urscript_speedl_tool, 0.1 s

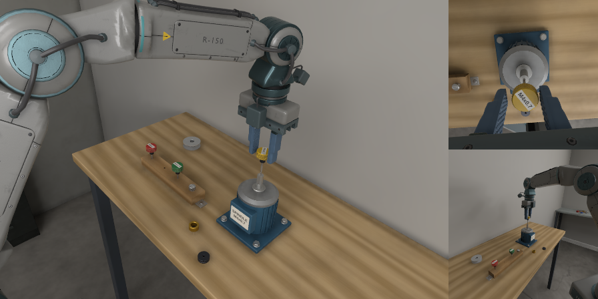R 98 370 553, 2 100 0, 71 -1 -70, 38. Base. Camera 1437, 3 55 83, 100 -5 0

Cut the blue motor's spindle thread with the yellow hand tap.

speedl(in_tool([-0.005, 0.002, 0.002, -0.07, -0.02, -2.20]), a=5)
rq_move(167)
set_base([0.000, 0.000, 0.00])
